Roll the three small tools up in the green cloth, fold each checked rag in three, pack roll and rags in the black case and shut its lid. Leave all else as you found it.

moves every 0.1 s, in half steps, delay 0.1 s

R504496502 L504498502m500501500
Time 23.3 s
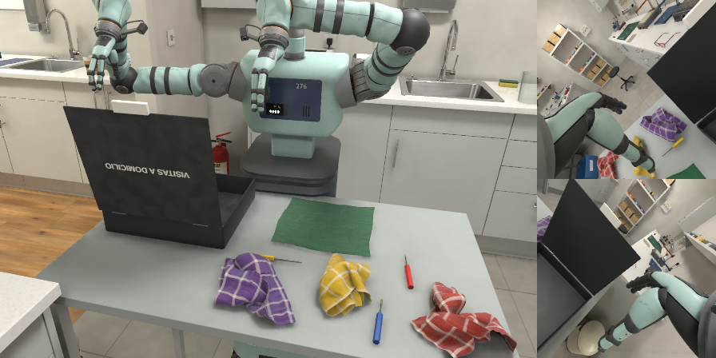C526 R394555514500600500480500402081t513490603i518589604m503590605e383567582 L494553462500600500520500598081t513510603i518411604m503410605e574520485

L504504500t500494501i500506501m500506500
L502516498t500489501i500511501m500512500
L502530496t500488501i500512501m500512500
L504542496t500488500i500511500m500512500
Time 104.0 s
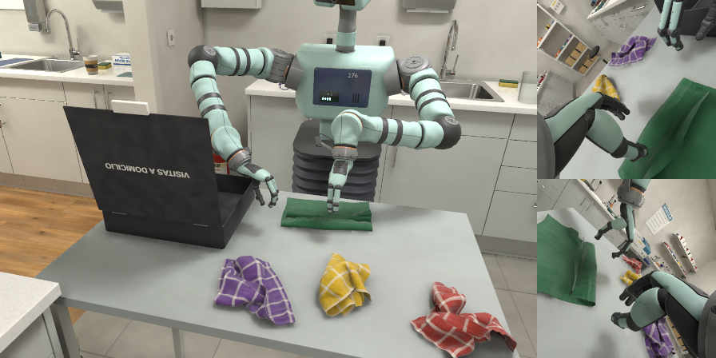C526 R497628486522596482577472443023t513522604i518557605m503557605e451550561 L541627486505599515526484595056t513495604i518426606m504427605e617588519

R493504482502472502500 L484500495510500499500
R495502486502478502500 L488500497510500499500
R497502490502484502500 L492498500508500498500
R496500494502488502500 L496496500
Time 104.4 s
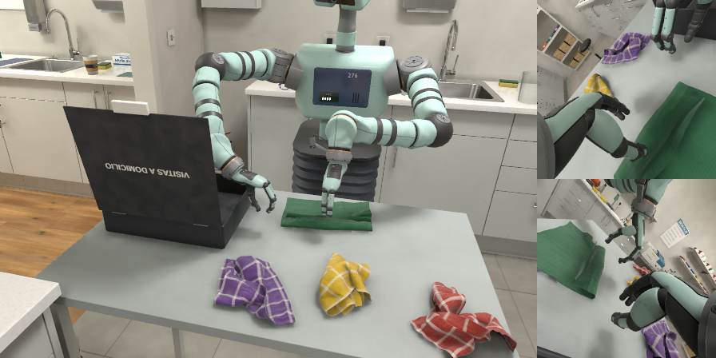C526 R495629482524597489588474459023t513522604i518557605m503557605e457554555 L537627485507597523526476594056t513495604i518426606m504427605e612586519

R498498498500492500500 L498498500502500500500
hold
hold
L502496502
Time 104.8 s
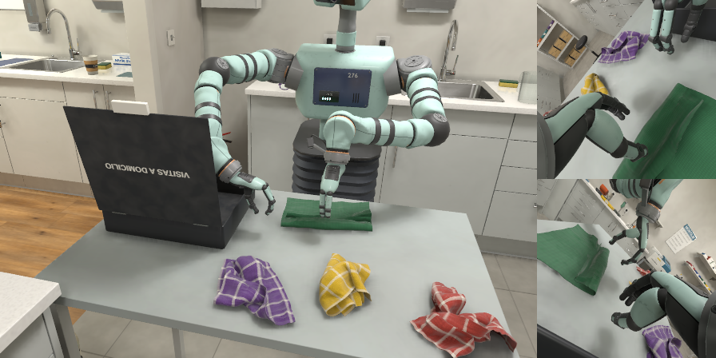C526 R494630481524597490589474463023t513522604i518557605m503557605e459555554 L537627484507597525525474593056t513495604i518426606m504427605e611586519

hold
hold
hold
L504498502
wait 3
L502500504498498500500
L504504506498496500500
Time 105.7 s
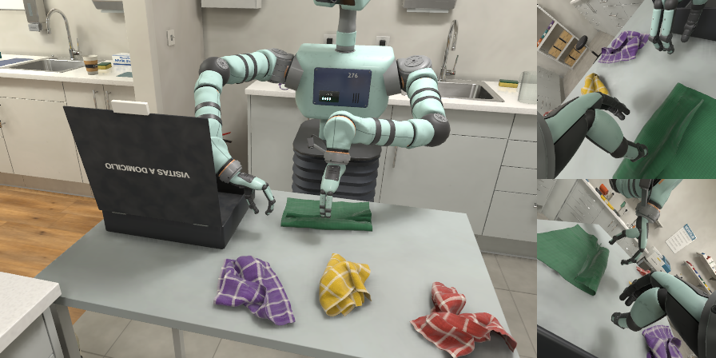C526 R494630481524597490589474463023t513522604i518557605m503557605e459555554 L537628484507597524525475594056t513495604i518426606m504427605e611586519

L504508508496494502500
L504512508494492502500
L503516512492488502500
L503518514490486501500
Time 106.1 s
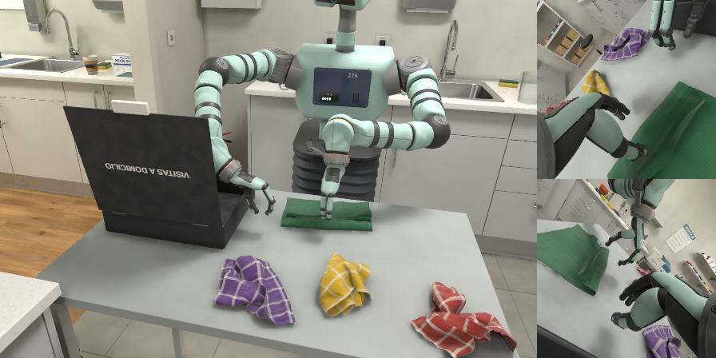C526 R494630481524597490589474463023t513522604i518557605m503557605e459555554 L537631486504598520519479596056t513495604i518426606m504427605e612589520

L505520512490488501500
L505522512492488502500
L503524510492492502500
L502526506492496502500
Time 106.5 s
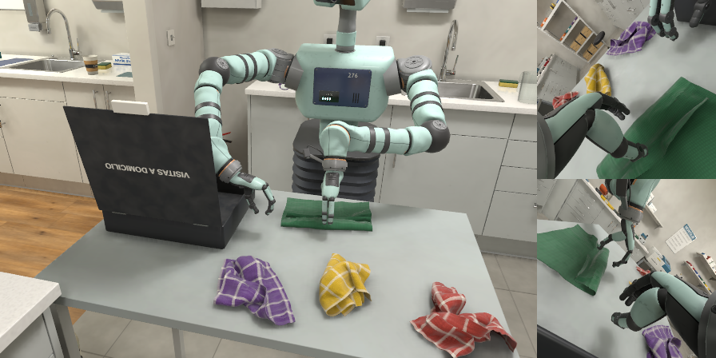C526 R494630481524597490589474463023t513522604i518557605m503557605e459555554 L538637488502599514511486598056t513495604i518426606m504427605e613593521

L502522506
L502518504496500502500
L504514502
L504508502
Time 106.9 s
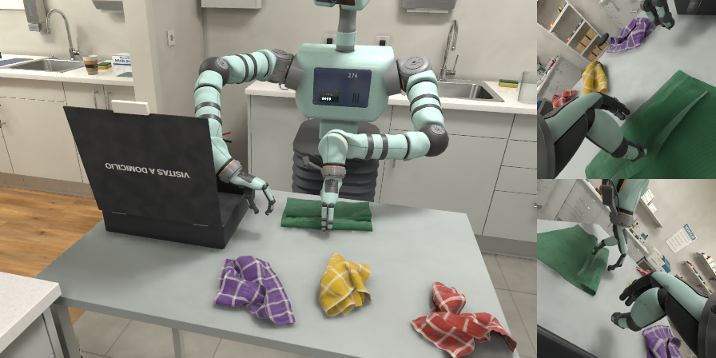C526 R494630481524597490589474463023t513522604i518557605m503557605e459555554 L538642488501599511510489599056t513495604i518426606m504427605e614595522

L502502502
hold
hold
Lt500496500i500502500m500503500
Lt500494500i500504500m500505500
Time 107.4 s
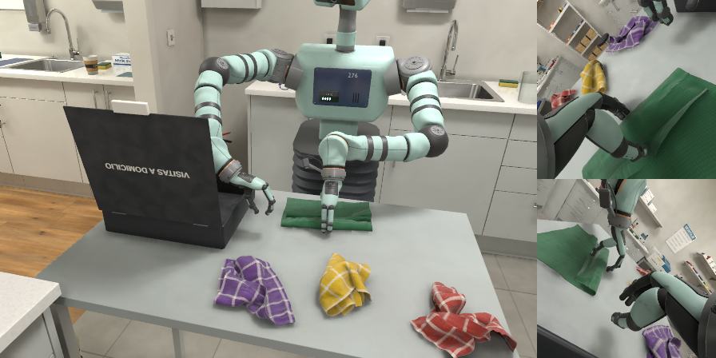C526 R494630481524597490589474463023t513522604i518557605m503557605e459555554 L537642488501599511510489599054t513494604i518427606m504428605e614596523

Li500504500m500505500
Lt500495500i500504500m500505500
Lt500496500i500505500m500505500
Lt500496500m500505500
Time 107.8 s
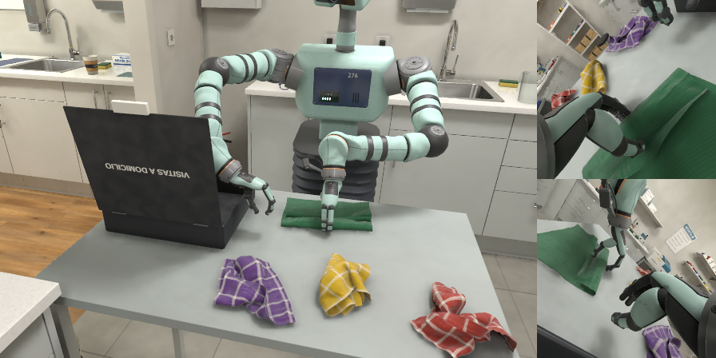C526 R494630481524597490589474463023t513522604i518557605m503557605e459555554 L537642488501599511510489599042t513488604i518432606m504434605e614596523

Lt500496500i500505500m500505500
Lt500496500i500505500m500505500
Lt500496500i500506500m500505500
Lt500496500i500506500m500506500
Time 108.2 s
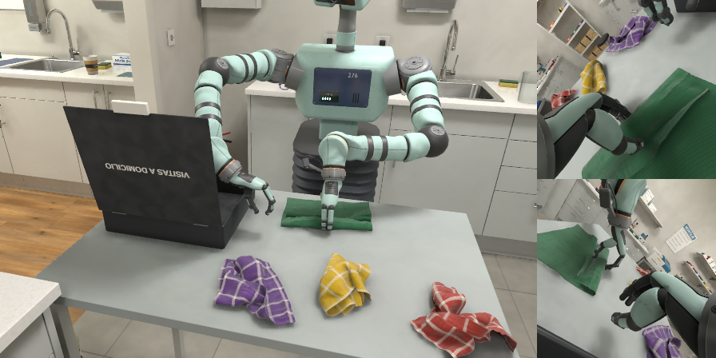C526 R494630481524597490589474463023t513522604i518557605m503557605e459555554 L537642488501599511510489599034t513485604i518438606m504439606e614596523

Lt500496500i500506500m500506500
Lt500495500i500507500m500506500
Lt500499500i500508499m500507499
Li500509499m500507499
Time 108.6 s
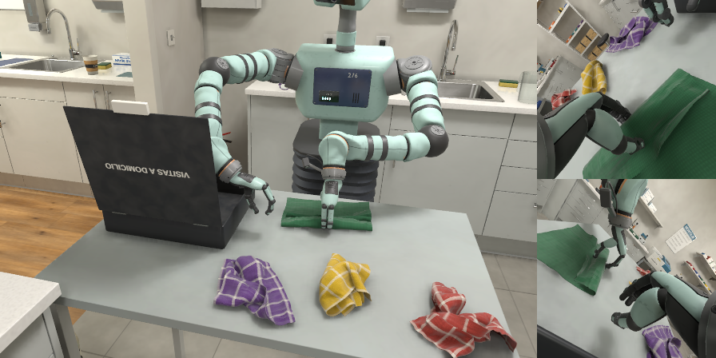C526 R494630481524597490589474463023t513522604i518557605m503557605e459555554 L537642488501599511510489599031t513486605i518442606m504443606e613596523

Li500504499m500508499
Lt500497500m500507499
Lt500497500m500507499
Lt500493499i500505499m500503498
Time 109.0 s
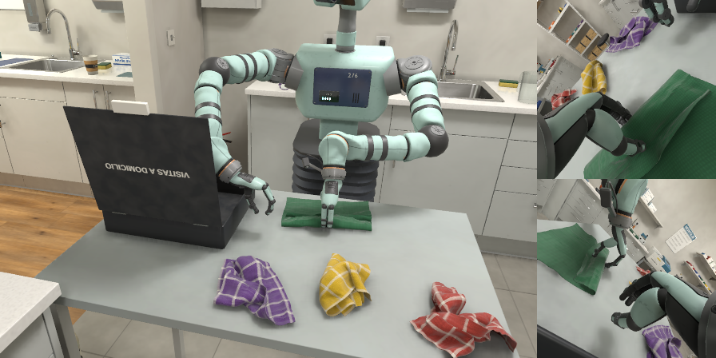C526 R494630481524597490589474463023t513522604i518557605m503557605e459555554 L537642488501599511510489599031t513489605i518446605m504446607e613596523

Lt500489499i499506499m500504498
hold
Lt501490499i500505499
Lt501490499m500503499
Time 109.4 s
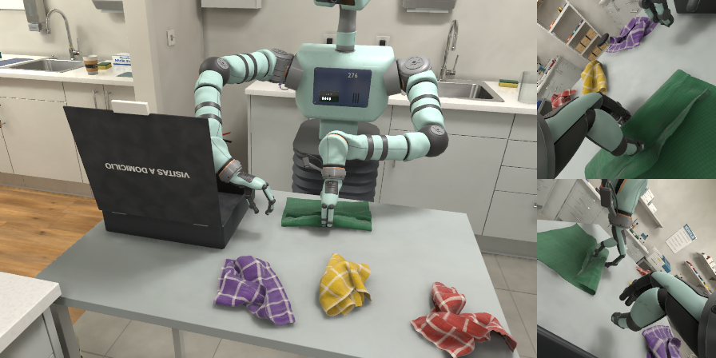C526 R494630481524597490589474463023t513522604i518557605m503557605e459555554 L537642488501599511510489599027t512488605i517448605m504448606e613596522

R502498500 Li500505499
Lt501490499m500503499
Lt501490499i500505499m500503499
Lt501492499i500505499m500503499
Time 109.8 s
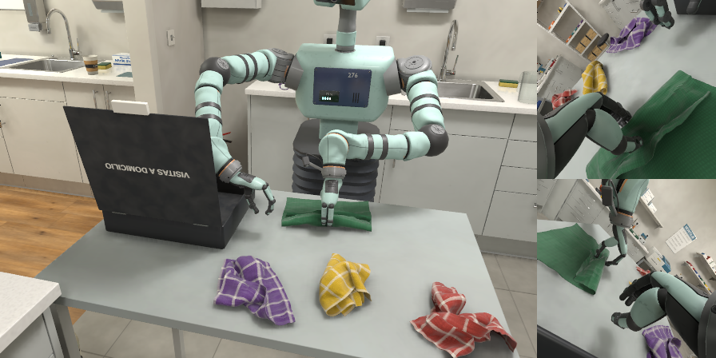C526 R494630481524597490589474463023t513522604i518557605m503557605e459556553 L537642488501599511510489599017t513481604i518452605m504451605e613596522

Lt501494499m500503500
hold
hold
Lt500494499i500503499m500502499
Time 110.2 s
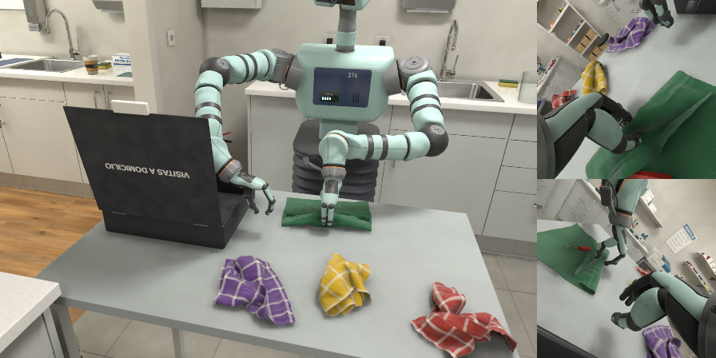C526 R494630481524597490589474463023t513522604i518557605m503557605e459556553 L537642488501599511510489599014t513479604i518454605m504452605e613595522

Lm500503499
hold
hold
L502500502
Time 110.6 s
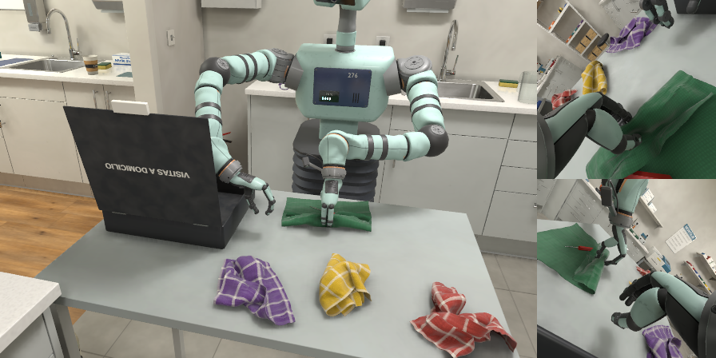C526 R494630481524597490589474463023t513522604i518557605m503557605e459556553 L537642488501599511510489599013t513479604i518454604m504453605e613595522

L502498502t500496500i499500500m500499500
L502496502t500503501i500490502m500491501
Lt500508501i500482501m500485500
L502494502t500510501i500482500m500485500
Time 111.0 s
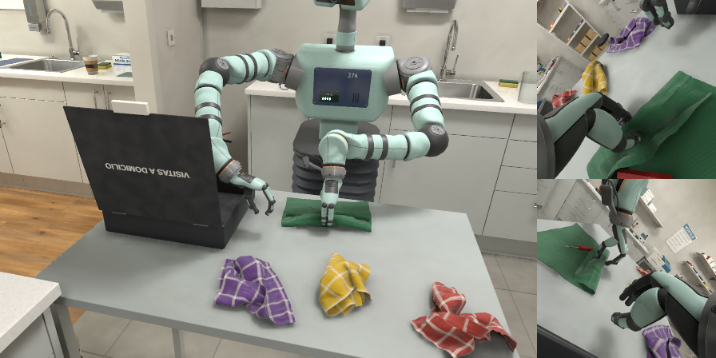C526 R494630481524597490589474463023t513522604i518557605m503557605e459555553 L537641488501599511510489599022t513480604i518446606m504445605e613595522

L502490502t500508500m500489500
L502482502t500504500i500495500
L502476502t500501500
L502472502
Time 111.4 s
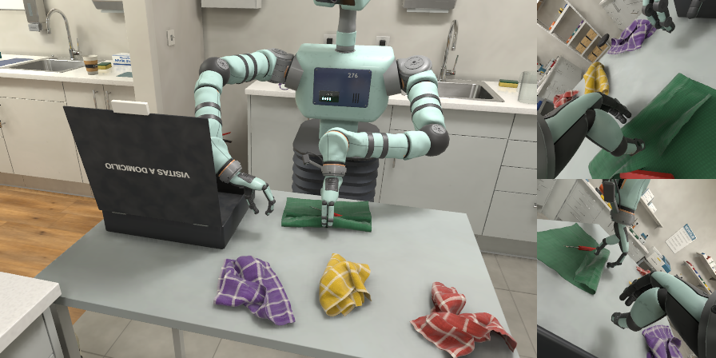C526 R494630481524597490589474463023t513522604i518557605m503557605e459555554 L537638488501599511510489599040t513488604i518434605m504435605e614594522

L502474502
L504484502
L502492502
hold
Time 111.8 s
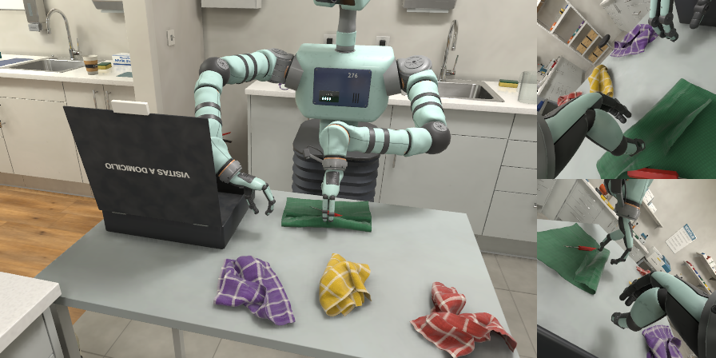C526 R494630481524597490589474463023t513522604i518557605m503557605e459555554 L538635488501599511510489599040t513487605i518434605m504435605e614593521

hold
L504496506498500500500t500496500i500503500m500503500
L504494508494502500500t500494500i500505500m500505500
L503494510492504502500i500505500m500505500
L505492514492506502500t500495500i500505500m500505500
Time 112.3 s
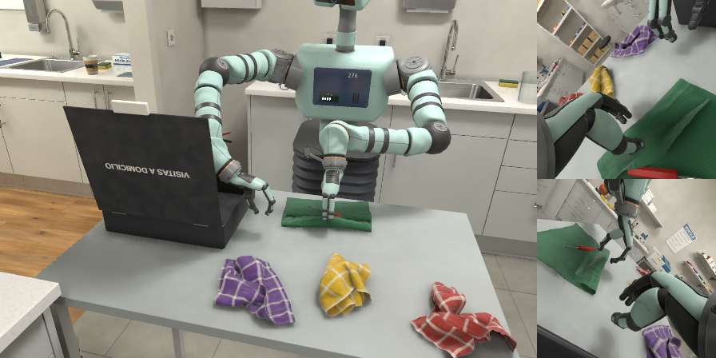C526 R494630481524597490589474463023t513522604i518557605m503557605e459555554 L538635489501600508511492599033t513483605i518438605m504438605e615593521

L507490516490508501500t500496500i500505500m500505500
L507490518488508503500t500496500i500505500m500505500
L507490520486508503500t500496500i500505500m500505500
L507490522486508501500t500495500i500505500m500505500e516498499
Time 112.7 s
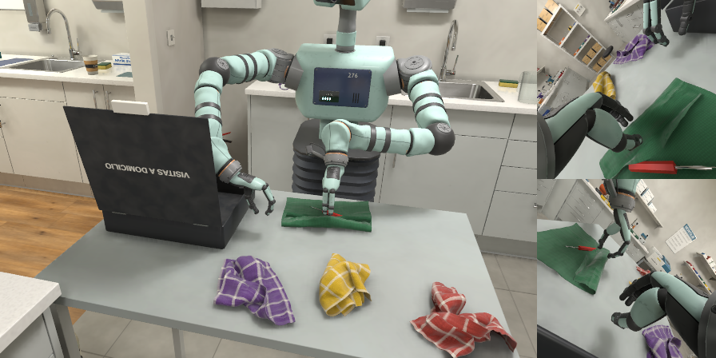C526 R494630481524597490589474463023t513522604i518557605m503557605e459555554 L539633492499600499517501598022t513479605i518444605m504444605e619594522

L507490522488510501500t500495500i500505500m500505500
L505490522488510503500t500495500i500506500m500505500
L507494522486508503500t500495500m500504500
L509498525486508503500t500498500i500501500m500501500
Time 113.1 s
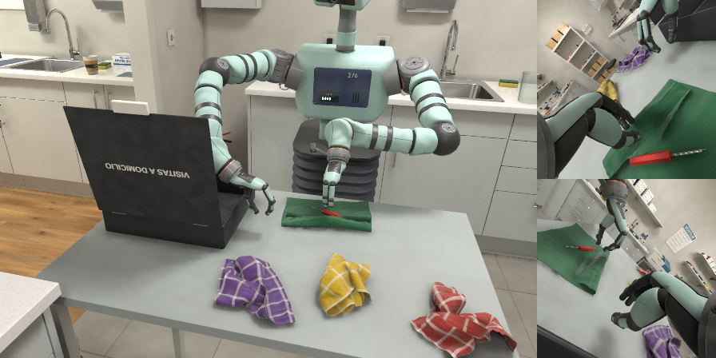C526 R494630481524597490589474463023t513522604i518557605m503557605e459555553 L539632496497599489524512596010t513473605i518450606m504450605e622595522

L506500526488508503500t500492498i500505498m500503499
L506502528488508505500t500498500i500501500m500501500
L508504531488510505500t500495498i500504499m500502499
L508506531488510505500t501491497i499506498m500503499
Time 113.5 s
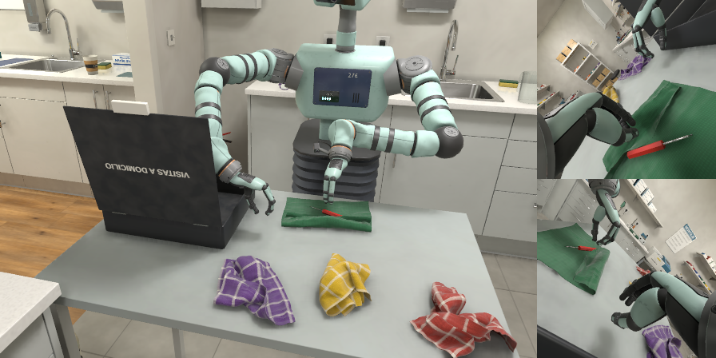C526 R494630481524597490589474463023t513522604i518557605m503557605e459555553 L541632502493597479530523593003t513468604i518453605m504453605e626598524

L508506531488508505500t500501500i500499500m500499500
L506506528486508503500m500499501
L507506524488508503500t500504502
L505502520492506504500e510500501
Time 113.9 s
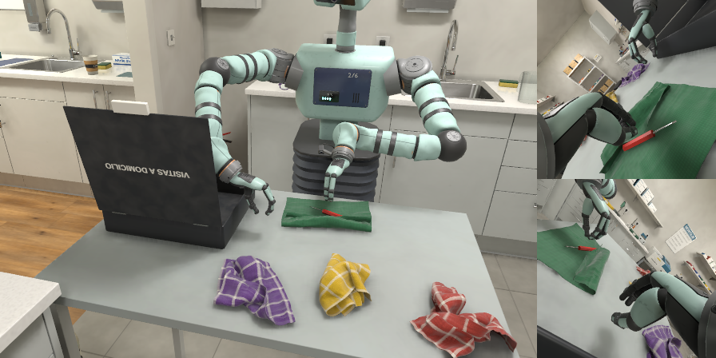C526 R494630481524597490589474463023t513522604i518557605m503557605e459555553 L542634508488594469535533588002t513467604i518453605m504453605e629601526

L505502516494504502500
R502496502 L503500512496504502500
L502498508498502502500
L502498504
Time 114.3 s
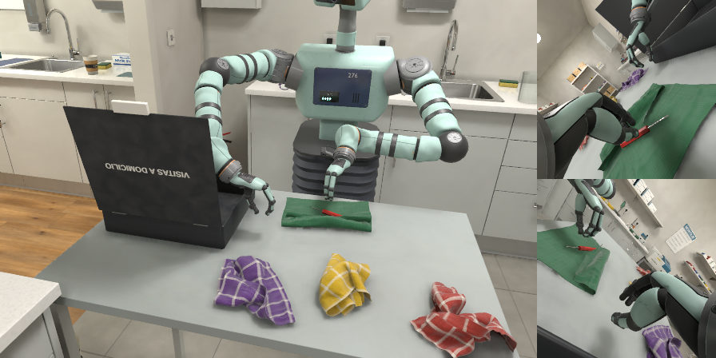C526 R494630481524597490589474463023t513522604i518557605m503557605e459555553 L542635511485593466538537585004t513469605i518453605m504453605e630601526

hold
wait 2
Lt500505501i500494502m500502498
Lt499517502i499480503m501510487
Lt499531501i497467501m501514471
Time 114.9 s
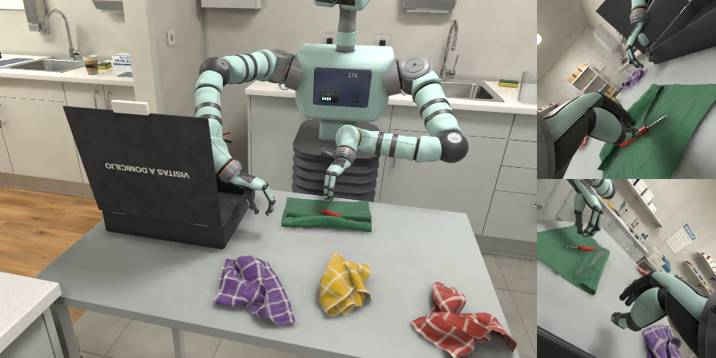C526 R494630481524597490589474463023t513522604i518557605m503557605e459555553 L542635511485593466537537585007t513471605i518449606m504454604e630602526

Lt500535498i496467497m500507464
Lt501526496i497478496m500501476
Li497490497m501498489
Lm501500496
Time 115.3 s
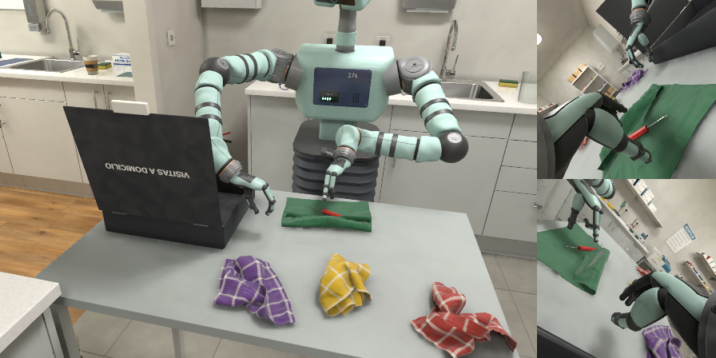C526 R494630481524597490589474463023t513522604i518557605m503557605e459555553 L542635511485593466537537585055t513507604i514414605m504464567e630602526

Lm501499496
Lt500501500
hold
Lt500492501i500503501
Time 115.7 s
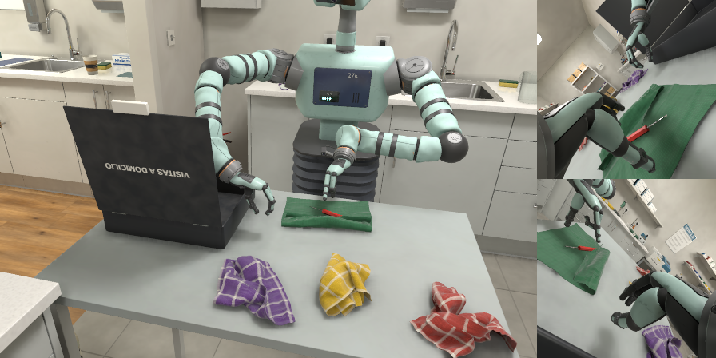C526 R494630481524597490589474463023t513522604i518557605m503557605e459555553 L542635511485593466537537585061t513511603i513411604m505463563e630602526

L502496500t500489498i500508501
L502496498502502498500t500488494i500511496
L500498498504504496500t500488488i500512490
L500498498506504496500t500489489i500511487
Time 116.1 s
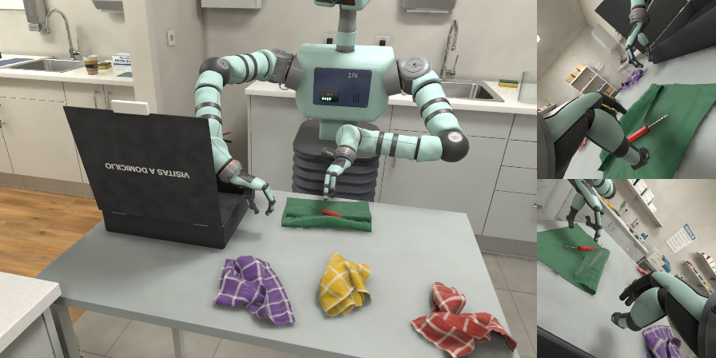C526 R494630481524597490589474463023t513522604i518557605m503557605e459555553 L542635510486594468539535585039t513496598i513425601m505463563e630600526

L500496494508506496500t501488493i501510491
L500496492508508496500t501490497i501510496
L502496494508508494500i501509499
L502496494510506495500t500497499i500505500
